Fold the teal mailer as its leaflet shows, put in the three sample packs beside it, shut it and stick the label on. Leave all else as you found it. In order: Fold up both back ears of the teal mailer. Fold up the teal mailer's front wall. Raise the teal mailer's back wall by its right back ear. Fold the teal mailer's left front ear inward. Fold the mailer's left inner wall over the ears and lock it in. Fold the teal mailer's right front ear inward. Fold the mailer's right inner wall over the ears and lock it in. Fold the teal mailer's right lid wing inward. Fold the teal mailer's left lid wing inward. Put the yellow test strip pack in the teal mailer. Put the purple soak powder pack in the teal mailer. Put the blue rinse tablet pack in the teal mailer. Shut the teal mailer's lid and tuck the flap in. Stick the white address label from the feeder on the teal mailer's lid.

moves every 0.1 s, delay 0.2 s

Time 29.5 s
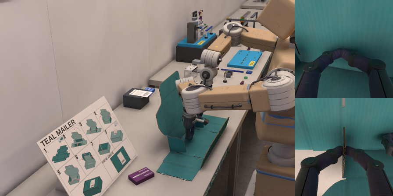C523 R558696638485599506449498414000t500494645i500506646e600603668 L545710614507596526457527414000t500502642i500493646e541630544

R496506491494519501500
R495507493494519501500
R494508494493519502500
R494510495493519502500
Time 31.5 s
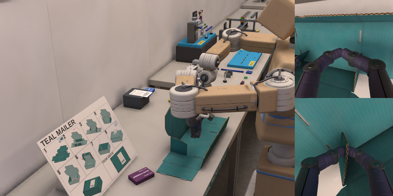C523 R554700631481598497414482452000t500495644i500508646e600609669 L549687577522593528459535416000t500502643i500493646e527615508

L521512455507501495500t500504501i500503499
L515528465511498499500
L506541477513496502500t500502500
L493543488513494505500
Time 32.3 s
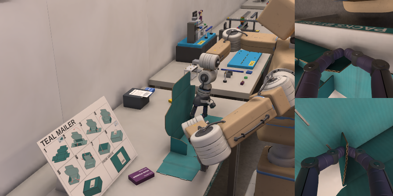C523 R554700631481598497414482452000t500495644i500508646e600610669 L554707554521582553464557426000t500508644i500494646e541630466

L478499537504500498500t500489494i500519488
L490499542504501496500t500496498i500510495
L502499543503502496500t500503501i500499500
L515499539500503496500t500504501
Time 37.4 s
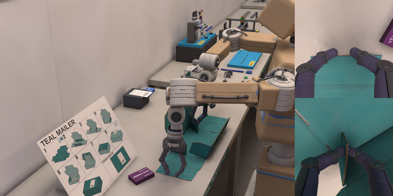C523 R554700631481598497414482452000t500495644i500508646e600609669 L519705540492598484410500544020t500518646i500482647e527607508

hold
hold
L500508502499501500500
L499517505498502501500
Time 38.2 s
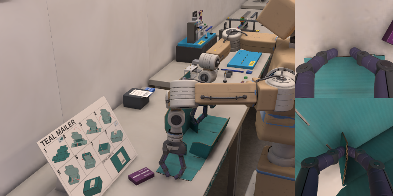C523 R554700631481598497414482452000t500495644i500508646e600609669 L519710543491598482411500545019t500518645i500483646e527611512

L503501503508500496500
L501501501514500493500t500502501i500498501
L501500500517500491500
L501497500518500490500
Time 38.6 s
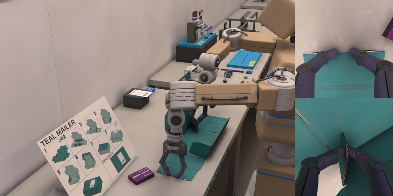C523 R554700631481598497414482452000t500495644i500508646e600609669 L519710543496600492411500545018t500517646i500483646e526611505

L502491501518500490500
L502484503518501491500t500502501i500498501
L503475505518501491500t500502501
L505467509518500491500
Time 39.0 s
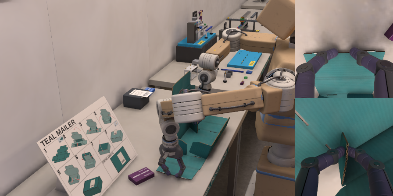C523 R554700631481598498414482452000t500495644i500508646e601609669 L519708543508599515411500545019t500518646i500482647e528612491

R503505500 L507460513517500490500i500501500
R503503500 L509457517516499490500t500508500i500495499
R502501500 L512460521512494490500t500522500i500481499e504491488
R502499500 L516462525507488489500t500523499i500479499
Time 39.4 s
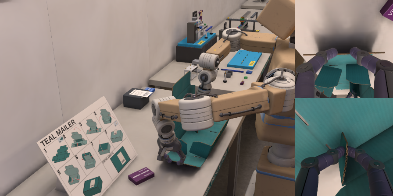C523 R554699632481598498414483452000t500495644i500508646e601609670 L521693548521589540410501544023t500520647i500481647e533609475

L519466528503485488500t500519499i500479499
L520473528500485488500t500502499i500486499
L520480527497484489500t500495500
R502501499 L518487524496484490500t500493501i500497500
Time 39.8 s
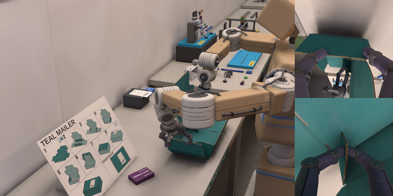C523 R554699632482598498414483452000t500495644i500508646e601609670 L527680558525583550405511529066t500543646i500461646e533607474

L513497518495484490500i500500501
L510505513495484490500t500498500i500503501
L506510509495484490500i500504501
L505512508495484490500i500505501
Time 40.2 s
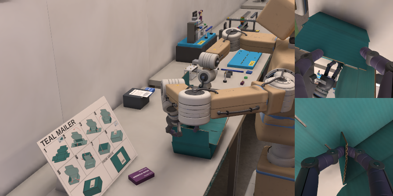C523 R554699632482598498414483452000t500495644i500508646e600609669 L533677568526582551404529502062t500536646i500457646e531607480

L504514508495484490500i500505500
L505514507495484491500i500505500
L504514506495484491500i500504500
L504514507495484491500
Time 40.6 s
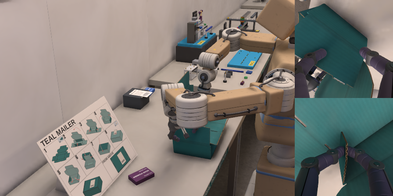C523 R554699632482598498414483452000t500495644i500508646e600609669 L534683571527582551411541480056t500535646i500463646e530611483

L504513508494484491500
L505512509494484491500
L506508512493484492500e497504517
L507505515492484493500e496500522
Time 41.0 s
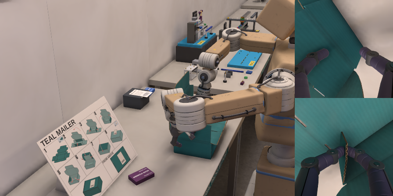C523 R554699632482598498414483452000t500495644i500508646e600609669 L535689574526582551427551454053t500535646i500466646e529616487

L508503518490484495500
L509504519489485497500i500494502
L509505518488486498500i500491503
L510508516486487500500i500489503
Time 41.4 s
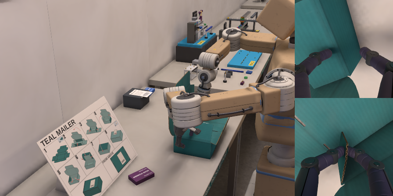C523 R554699632482598498414483453000t500495644i500507646e601609669 L538691579523586546443550435047t500535646i500472644e528616493

L508513512484489503500i500489503
L505517507483493506500t500495500i500501502
R502501498 L503517503484497508500i500504500
L502517500484499509500t500495500i500500499
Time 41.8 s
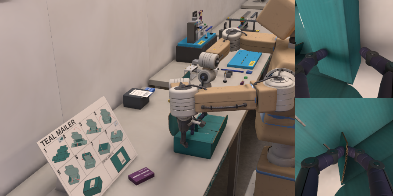C523 R554699632482598498414483453000t500495644i500507646e600609669 L540695585517593532456536418057t500535646i500462647e527615508

L500519496485500509500t500495500
L500519496486500508500t500495500i500501501
L500512498489500506500t500495500e512499531
L500509497491500505500t500495500i500500501e511497525
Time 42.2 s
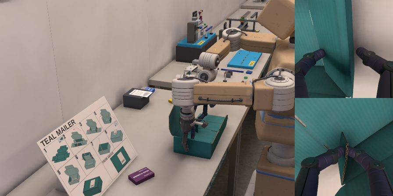C523 R554699632482598498414483453000t500495644i500508646e600609669 L540703585505599510455512411051t500528646i500460646e531615528

L500507497494500504500t500495500e509495520
L500505496496501503500t500495500i500501500
L499503496t500495500i500501500
L499501496500500500500t500495500
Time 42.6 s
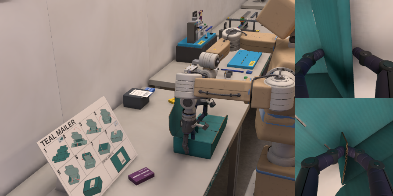C523 R555699632482598498414483452000t500495644i500508646e600609669 L540707584501600501455501411047t500522646i500459647e533613535

L499499496t500495500i500501500
L499499496501500500500t500495500i500501500
L500499497502500499500t500495500i500501500
L500499497503500498500t500495500i500501500
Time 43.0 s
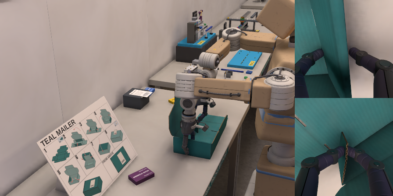C523 R555699632482598498414483452000t500495644i500508646e600609669 L539707583501600501455501411042t500516646i500457646e533613535

L500498497504500498500t500495500
L500497497505500498500t500496498i500510500
L500497498505500497500t500488493i500527496
L500497498505500497500t500480488i500540490
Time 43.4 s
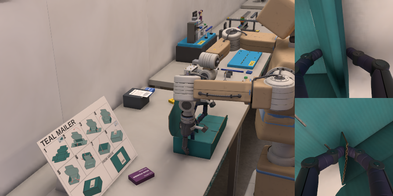C523 R554699632482598497414483452000t500495644i500508646e600609669 L539707582503600506455507411039t500511646i500455646e532613531

L500497499506500497500t500479487i500537489
L500497499506500498500t500475487i500531489
L500497499505500498500t500476488
L501496500504500497500
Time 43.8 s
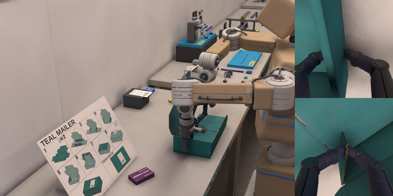C523 R554699632482598498414483452000t500495644i500508646e600609669 L538707582507599514455515412020t500506643i500470645e529614524

L502496502504500498500t500480489i500530489
L502497502503500499500i500527490
L502497502502500499500t500479489i500526490
Lt500478488
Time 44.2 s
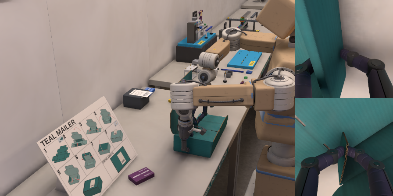C523 R554699632482598498414483453000t500495644i500507646e601609669 L538706581509598519456521413004t500500642i500479644e528615519

L502497503
Li500525489
L502497503500500500500
L503500505495499503500
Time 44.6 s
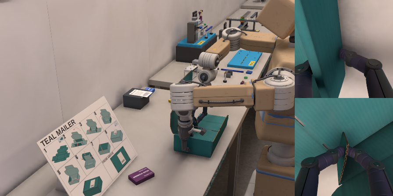C523 R554699632482598498414483453000t500495644i500507646e601608669 L538706581510598519456522413003t500498643i500478645e528615518

L505503508490497505500
L505505510487496507500
L505504509487496507500t500484491i500520492
L505503507492497505500t500494497i500506499
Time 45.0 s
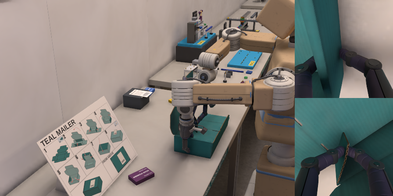C523 R554699632482598498413483453000t500494645i500507646e601609669 L539708582505599510457511410003t500498644i500479644e529615525

Lt500500499i500498501
L503504504t500502499i500495501
Lt500502499i500493501
Li500496501
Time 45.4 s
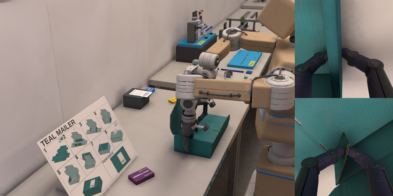C523 R555699633482598498413483453000t500494645i500507646e600609669 L539708583500600500460500408007t500503645i500479644e534614536

Li500501500
Li500505500
L502496500t500497498i500508499
L504478499t500496498i500507500e499483499
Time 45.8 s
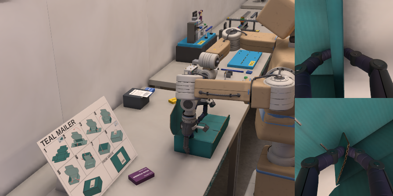C523 R555699633482598498413483453000t500494645i500507646e601609669 L539709584500600500460500408014t500506645i500476645e534615537

L507459498i500505500e498462499
L511449498t500494497e502453499
L512451497500504500500t500501500i500501502e505454498
L509469498500522499500i500498502e506466499
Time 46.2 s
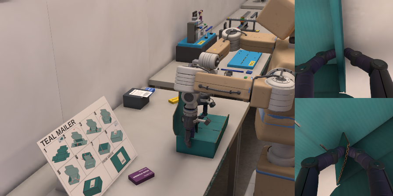C523 R555699632482598498414483453000t500495645i500508646e601609669 L541698583499600500460500408008t500507645i500483645e533607536

L504488499499541499500t500493497i500512496
L501498499499551500500t500483492i500526488
L501499499500553500500t500499502i500503501
L501498499500554500500i500499503
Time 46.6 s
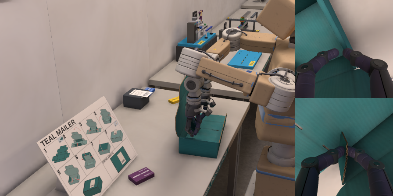C523 R554699632482598497414483452000t500495644i500508646e600609669 L544688583500600500421500439000t500502643i500490644e536592536

L501499499500554500500i500500502e506489504
L501499499500552500500i500504501
L501499499500549500500i500505500
L500504499500532500500i500505500
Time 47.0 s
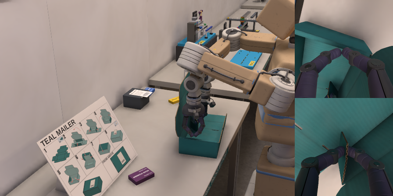C523 R554699632482598498414483452000t500495644i500508646e600609669 L544688583500600500400500503000t500505646i500489646e537589536

L501509499t500498499i500505499
L501510499t500489494i500516492
L501510499t500480489i500529483
L501513499t500475485i500535477
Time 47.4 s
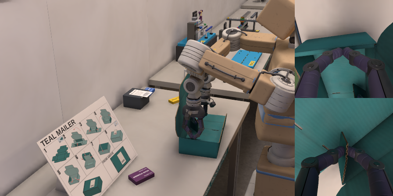C523 R555699632482598498414483452000t500495644i500508646e600609669 L544690583500600500408500540000t500504646i500493646e538588538

L501515498t500477486
L502515498i500534478
Rt500523486i500466478 L502515498
hold
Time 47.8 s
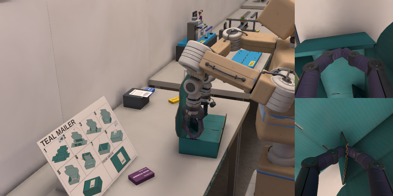C523 R555699632482598498414483452000t500495644i500508646e600609669 L543690583499600500408499540000t500503644i500493645e538589538

hold
Rt500512494i500481491 L502501497500495500500t500481489i500531482
Rt500499500i500499500 L503489497500489500500t500502502i500502502
R501500499t500498500i500502500 L503487498500484500500
Rt500496500i500503500 L504491499500481500500t500501501i500501500
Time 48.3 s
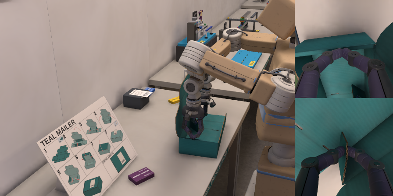C523 R555699632482598497414483452000t500495644i500508646e600609669 L543690583499600500407500538000t500503644i500493645e538589538

Rt500490500i500509499 L504497499500481500500t500490495i500516492
R502496500500499500500t500488501i500509499 L504498499500481500500t500480489i500529483
R506485505498493500500t500490501i500506500 L504499499500481500500t500475484i500536475e499502500
R511474511496486500500t500496501 L503499498500481500500i500535476e499501500
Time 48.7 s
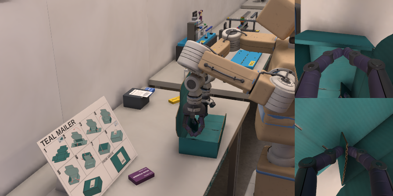C523 R555699632482598497414483452010t500487645i500514646e601609670 L544687583500600500400500509000t500505646i500493646e538588537

R514471513496482499500 L504499499500481500500t500479487i500531479
R516474512495482499500t500504500i500495500 L504499499500481500500t500486492i500523487
R519482508494482499500t500505500 L503499499500481500500t500493496i500513493
R522488506493482500500t500505500i500495500 L503499499500480500500t500500499i500503498
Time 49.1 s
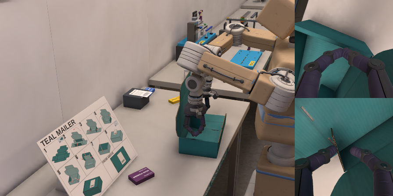C523 R558690636483598490423481439021t500480646i500518647e606603677 L545687583500600500401500484000t500503645i500493646e537589537

R524493504493482500500t500504500i500495500 L503499499501481500500t500500499i500502499
R526495503493482499500t500505500i500495500 L503499498500481500500t500500499i500502499
R527497502493483499500t500505500i500495500 L503499498500481500500
R530498502493484499500t500504500i500495500 L504499499500481500500
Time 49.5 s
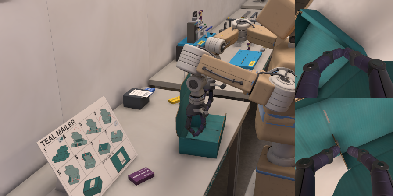C523 R567685639488597477442475423010t500486646i500513647e616601686 L546687583500600500410500457000t500506645i500492646e536591536

R538499502492484499500t500505500i500495500 L503499498500481500500
R545501502491486500500t500504500i500495500e535505519 L503499499500481500500t500498499
R550507502491490501500t500503499i500495498e542509519 L504499499500481500500
R549514503491493503500t500511494i500483491 L504499498500481500500
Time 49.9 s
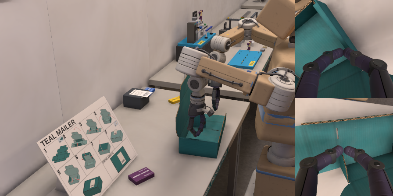C523 R580684640496594465462466414000t500492646i500507647e626603693 L547687582500600500426500433000t500506645i500492646e536592536

R539529506492498507500t500506497i500490495 L503499498500481500500e500500500
R523542509493504512500t500503499i500494498 L503499498500481500500
R505544511494506513500 L503499498500481500500
R490537514496507513500i500495498 L504499501501483500500
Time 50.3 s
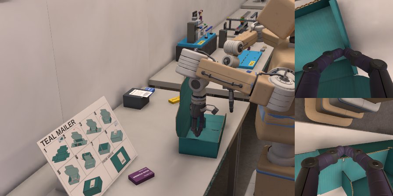C523 R600694643493587451473451417000t500493646i500505646e652613702 L549687582500600500451500413000t500506645i500492646e536593536

R475523516498506510500 L508500512507489500500t500498499
R465509515500504507500 L514500525513496501500i500503499
R459501504498502504500e469505496 L517503531516499501500
R457499492496501502500t500503499e463504494 L518509532515499501500
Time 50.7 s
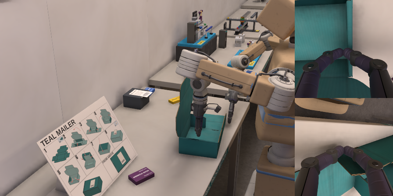C523 R596707648476582447475442422000t500493646i500506647e656620702 L551687585500600504469503405000t500506645i500492646e535595536

R462499480495499500500 L515522527509499501500
R470499470495497498500t500503498i500496498 L512534521503500502500
R481498462496497497500 L508539515499501502500
R493498457498497497500t500502498 L506539510498501501500
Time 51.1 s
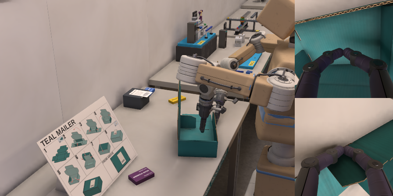C523 R579708646474578443476438426000t500493646i500506647e642622699 L557693599498598522471520407000t500506645i500492646e536602540

R507498457499498498500 L504533505499500501500e510523513
R516498461 L502525501e507516508
R514498476 L501513499
R506499491 Lt500491497i500517492
